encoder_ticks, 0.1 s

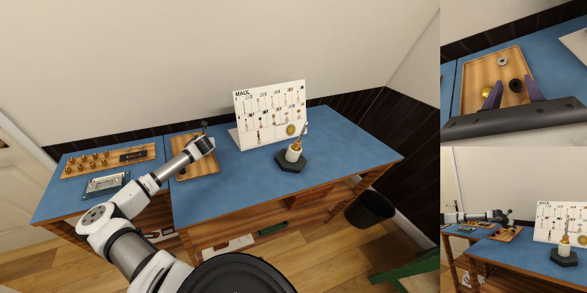R joints -78 73 95 107 151 62 -63, 833 251 58, 71 30 -64, 39 -92 1, 46. Torso joints 686. Base. Head 13 44. Camera 250 19 632, 70 16 -69, 23 -97 0
1156,2874,3123,3262,3766,2755,1329,46,686,0,0,2048,2198,2548

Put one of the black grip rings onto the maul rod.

1164,2863,3131,3240,3787,2740,1328,46,686,0,0,2048,2197,2548
